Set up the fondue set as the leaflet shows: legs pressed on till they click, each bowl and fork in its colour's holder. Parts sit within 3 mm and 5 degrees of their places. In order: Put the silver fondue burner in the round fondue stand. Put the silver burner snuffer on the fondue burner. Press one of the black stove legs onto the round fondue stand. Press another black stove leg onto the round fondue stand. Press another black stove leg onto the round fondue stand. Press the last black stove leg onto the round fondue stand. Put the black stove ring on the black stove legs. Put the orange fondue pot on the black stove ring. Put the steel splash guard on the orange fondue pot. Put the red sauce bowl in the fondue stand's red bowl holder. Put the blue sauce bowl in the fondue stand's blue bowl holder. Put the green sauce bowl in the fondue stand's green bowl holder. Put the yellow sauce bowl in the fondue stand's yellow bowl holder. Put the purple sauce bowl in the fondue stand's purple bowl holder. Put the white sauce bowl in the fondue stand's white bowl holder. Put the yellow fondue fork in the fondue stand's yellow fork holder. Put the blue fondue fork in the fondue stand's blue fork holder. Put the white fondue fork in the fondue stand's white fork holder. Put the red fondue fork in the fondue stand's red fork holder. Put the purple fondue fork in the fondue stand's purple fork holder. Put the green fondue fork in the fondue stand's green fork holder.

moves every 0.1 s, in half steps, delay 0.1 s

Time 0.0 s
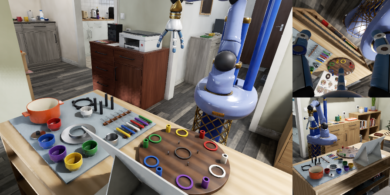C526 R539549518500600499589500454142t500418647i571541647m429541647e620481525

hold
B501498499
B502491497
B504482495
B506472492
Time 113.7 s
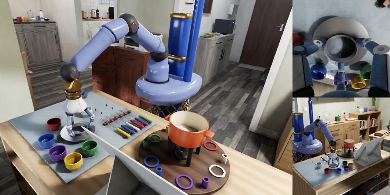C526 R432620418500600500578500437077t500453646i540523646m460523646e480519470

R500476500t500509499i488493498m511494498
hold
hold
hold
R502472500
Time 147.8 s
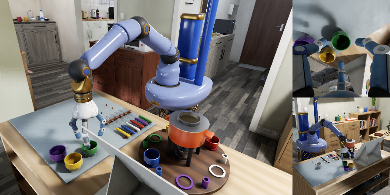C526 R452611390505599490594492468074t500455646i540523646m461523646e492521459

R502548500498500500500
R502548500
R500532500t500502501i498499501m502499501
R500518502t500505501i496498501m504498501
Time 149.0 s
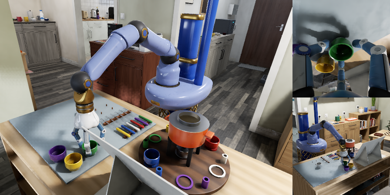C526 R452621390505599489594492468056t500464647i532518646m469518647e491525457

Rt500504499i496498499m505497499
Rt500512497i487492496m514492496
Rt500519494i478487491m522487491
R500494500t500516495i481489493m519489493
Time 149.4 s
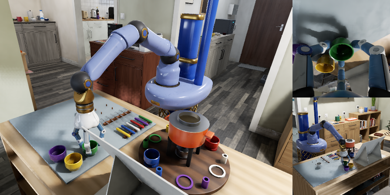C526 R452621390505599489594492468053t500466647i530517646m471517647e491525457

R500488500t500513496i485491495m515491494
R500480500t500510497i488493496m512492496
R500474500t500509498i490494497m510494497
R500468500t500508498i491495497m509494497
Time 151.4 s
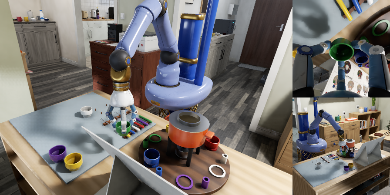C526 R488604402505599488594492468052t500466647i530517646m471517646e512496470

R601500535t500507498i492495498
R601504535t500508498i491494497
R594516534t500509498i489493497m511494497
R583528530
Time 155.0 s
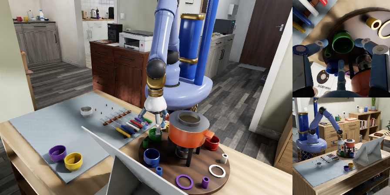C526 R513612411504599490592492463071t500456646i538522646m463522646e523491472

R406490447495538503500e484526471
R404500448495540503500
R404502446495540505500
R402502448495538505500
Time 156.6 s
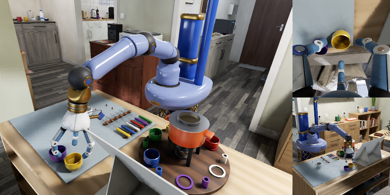C526 R444611373484598485522489403075t500455646i539522646m461523646e500535447

hold
hold
R500522500
R500544500500502500500
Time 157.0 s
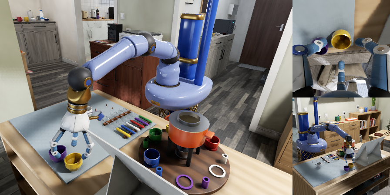C526 R443611372483597485522489403075t500455646i539522646m461523646e500535447

R500546500
R500532500t500503500i498499500m502499500
R500518502t500505500i496498500m504498500
R500514502
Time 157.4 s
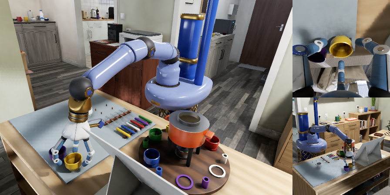C526 R443619372483597485521489403073t500456646i538522646m461523646e499539446

Rt500501500i499500500m501500500
R500502500t500505499i494496499m506496499
Rt500501500i499499500m501499500
Rt500505500i496498500m504498500
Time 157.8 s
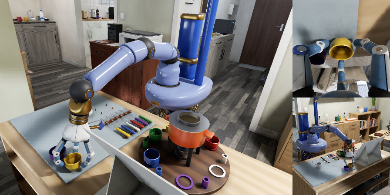C526 R443621372483597485521489403062t500461646i533519646m466520646e499540446

Rt500504501i497498501m503498501
hold
Rt500504500i496498500m503498500
Rt500504499i496498499m504498499
Rt500512496i485492495m514492495
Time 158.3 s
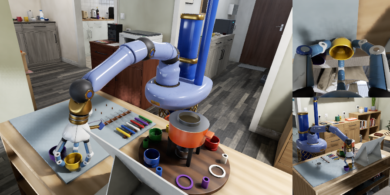C526 R443621372483597485521489403056t500465647i531518647m468518647e499540446

Rt500519494i477487491m523487491
Rt500517494i479487491m520488492
R500496500t500515495i481489493m518489494
R500492500t500513496i483490494m515491495
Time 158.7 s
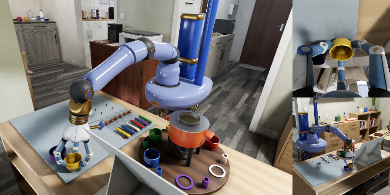C526 R443621372483597485521489403052t500467646i530517646m471517646e499540446

R500484500t500512496i485491494m514491495
R500476500t500511497i486492495m513492496
R500470500m512492496
R500466500t500510497i487492496
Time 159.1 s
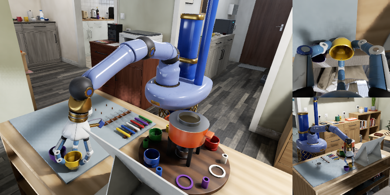C526 R443618372483597485521489403052t500467646i530517646m471517646e499538446

R500470500
Rm511493497
Ri487493496
hold
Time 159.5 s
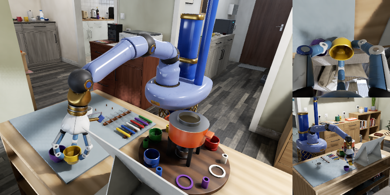C526 R443613372483597485521489403052t500466646i530517646m470517646e499536447

hold
R506474509
R512450520500502500500
R529440545500504500500
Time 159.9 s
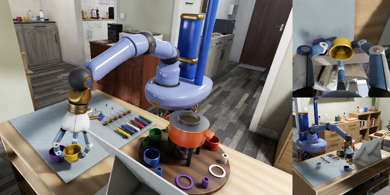C526 R444610373483597485521489403053t500466646i530517646m470517646e500534447

R546448568502506500500e554386536
R558460588502506500500e560384547
R562474596502506498500e558400554
R560486598502506498500e550414555
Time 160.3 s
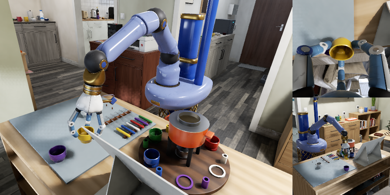C526 R453600388482597485517488402053t500466646i530517646m470517646e509512455

R564492597504506499500
R568496595504506499500
R573498590504506497500
R580498584504506497500
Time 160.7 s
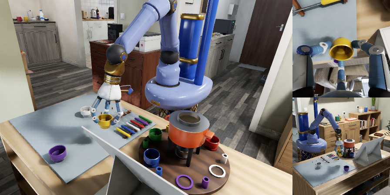C526 R467599408482597486513488402053t500466646i530517646m470517646e520496467

R587498577504506499500
R594498563502506500500
R600498552502508500500
R608498540
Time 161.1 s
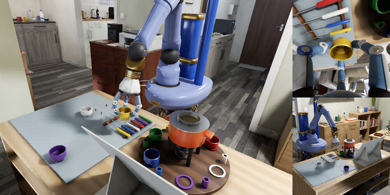C526 R488599424482597487508488401053t500466646i530517646m470517646e532484482

R612498529504506497500
R613498514504506497500
R613500504502506500500
R616502498502506500500
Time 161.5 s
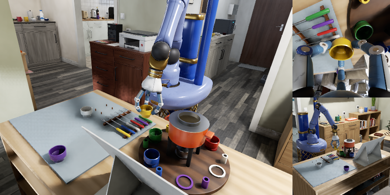C526 R511599427482598489504489401053t500466646i530517646m470517646e541481489

R615504494502506498500
R613508492502506498500
R610518490500506498500
R602536492500506498500
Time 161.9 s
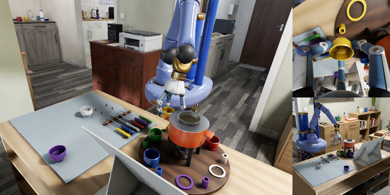C526 R532601426482598490499490401053t500466646i530517646m470517646e547482490

R589552495500506498500t500510497i488492496m511494497
R556558497502504498500
R524554499500502498500
R504534501e518518478
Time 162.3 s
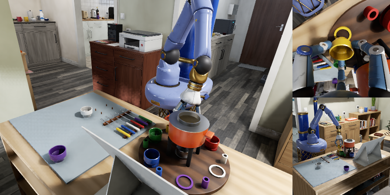C526 R547611425482598491496490401053t500466646i530517646m470518646e557486483

R500512502
R500500500
hold
hold
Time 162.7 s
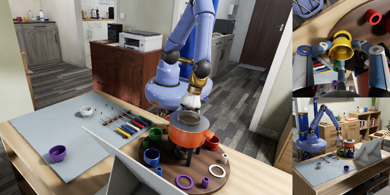C526 R548614425483598491495490401053t500466646i530517646m470518646e559488480

hold
R502510500
R504520497
R504522497
R502516500
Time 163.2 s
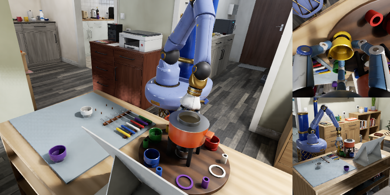C526 R548616425483598491495490401053t500466646i530517646m470518646e560490478

R500512500500500498500
R500510500
hold
hold
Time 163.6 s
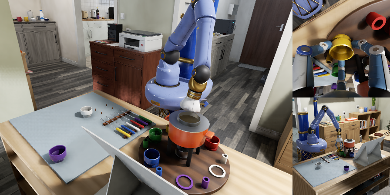C526 R548619425483598491495490401053t500466646i530517646m470518646e561491476

R500502500
hold
Rt500507498i490494497m508494498
R500500500t500502499i497498499m503498499
R500498500t500499500i501500500m499500500
Rt500499500i501501500m499501500
Rt500498500i502501500m499501500
Rt500498500i502501500m498501500
Rt500494500i505503500m495503500
Rt500494500m495503500
hold
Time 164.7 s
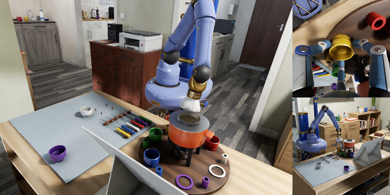C526 R548619425483598491495490401060t500462646i533519646m467519646e560491476

R500498500
R500478500
R496454501t500498500i502501500m498501500
R468446504t500497500i503502500m497501500
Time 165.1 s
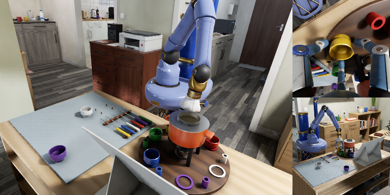C526 R548618425483598491495490401068t500458646i536521646m464521646e560490477

R431456510500502502500
R405472515
R393488517498504500500
R389498518
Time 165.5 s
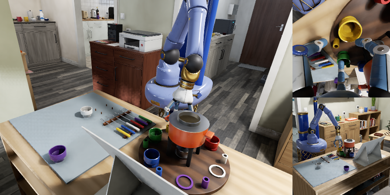C526 R534608427483598490495489401074t500455646i539523646m461522646e549484484

R389500518
R391500517500502502500
R391498513498504500500
R387498508
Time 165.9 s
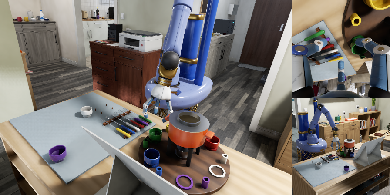C526 R513608430483598490493489401074t500455646i539523646m461522646e541484484

R386500502
R389500493498502502500
R391500483498504502500
R393500472e452526465
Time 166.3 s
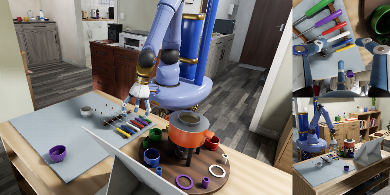C526 R487608430483598489491487401074t500455646i539523646m461522646e527486479

R397500461498502500500e451532461
R400500450498502500500
R405500441498504500500
R411502432496504503500
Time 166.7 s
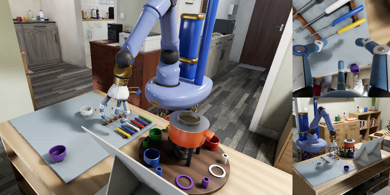C526 R468608423483598489490487401074t500455646i539523646m461522646e519492473

R416502425
R421500420496502503500
R424500415
R426500415496502501500
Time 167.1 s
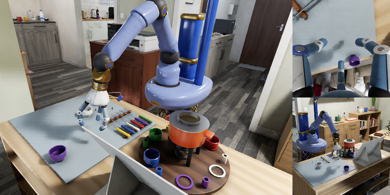C526 R450608408482598489488486402074t500455646i539523646m461522646e509503464

R424500415496502501500
R424500417496504501500
R427502419
R444510436496502503500
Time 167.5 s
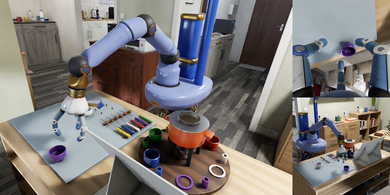C526 R432608389482598488486486402074t500455646i539523646m461522646e494528453

R463518456
R483514477
hold
hold
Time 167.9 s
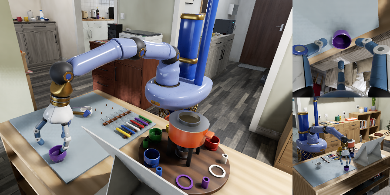C526 R426610382482597488486485402074t500455646i539523646m461522646e490542451

hold
R502526500
R502550500498500498500
R502550498
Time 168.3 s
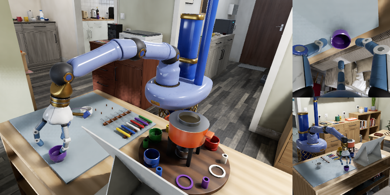C526 R426614382481597487486484402074t500455646i539523646m461522646e490543451

R500532500t500503500i498499500m502499500
R500518500t500505500i496498500m504498500
R500512500
R500506500t500502500i497498500
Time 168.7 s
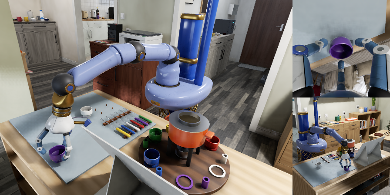C526 R426620381482597486485484402071t500457646i538522646m462522646e489545451

Rt500508498i490494498m510494498
Rt500501500i498499500m502499500
Rt500507499i492495499m508496499
Rt500513497i484491495m516491495
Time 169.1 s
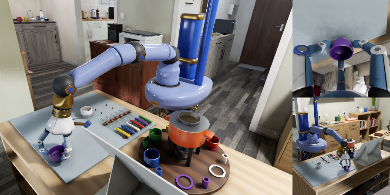C526 R426621381482597486485483402056t500463645i531518645m469518645e489545451

Rt500523492i473484488m527485488
Rt500523492i472484487m528484487
Rt500521493i475486489m524486489
R500494500t500519494i477487490m522487491
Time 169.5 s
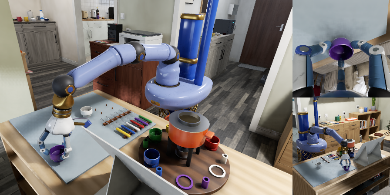C526 R426621381482597486485483402051t500466645i529516645m472516645e489545451

R500488500t500517494i479488491m520488492
R500480500t500516495i480488492m519489493
R500474500t500515495i482489493m518490493
R500468500
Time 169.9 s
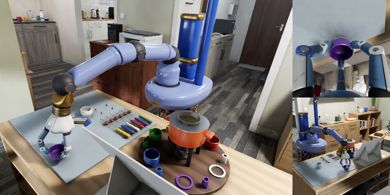C526 R426619381482597486485483402051t500466645i529517645m471516645e489544451

R500466500t500514496i483490494m517491494
R500476500
hold
Ri483490494m516491495
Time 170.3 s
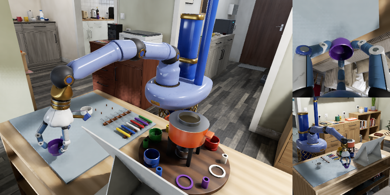C526 R426613381482597486485483402051t500466646i529517646m471517645e490542451

Rt500513496
R500494500i484490494m515491495
R502468500500502500500
R505436495
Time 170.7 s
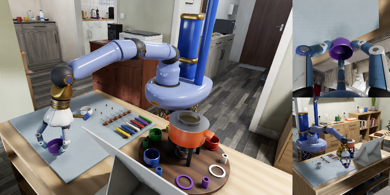C526 R426613381482597486485483402051t500466646i529517646m471517645e489542451

R514410489498502502500
R523398483496504503500
R536398477495508503500i485491495m515492495
R549404468492510502500
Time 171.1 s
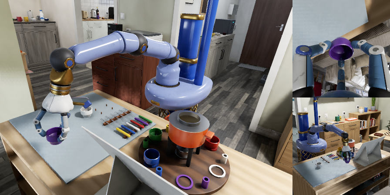C526 R429596379480597485484482403051t500466646i529517646m471517645e492535452

R562414463492514502500
R574424461492516500500
R586442461492518500500
R594458459491518498500
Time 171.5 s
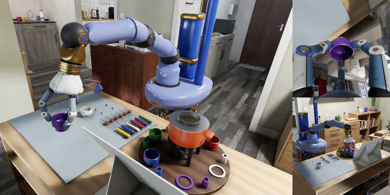C526 R441578372478596482475476406051t500466646i529517646m471517645e500527451

R602476461493518495500
R606494467495518495500
R608514477499518494500
R600522482501518494500e564486492
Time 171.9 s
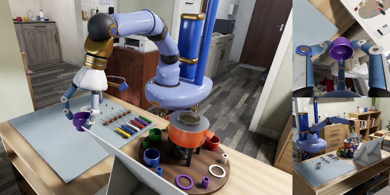C526 R461573364477595479462472412051t500466646i529517646m471517645e512519449

R564516492
R524506497500504498500
hold
hold
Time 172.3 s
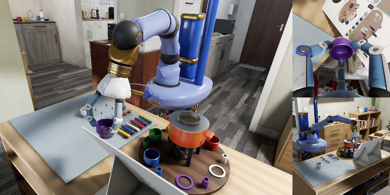C526 R475576362478596481454473416051t500466646i529517646m471517645e521517448

R500500500 B500501500
B499506500
B498515500
B496526500
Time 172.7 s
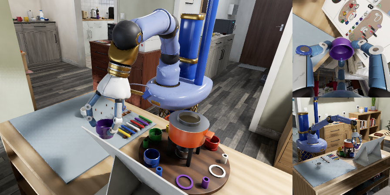C526 R476576361479596481454473416051t500466646i529517646m471517645e522517447

B495535500
B494540500
B494542500
B494541499
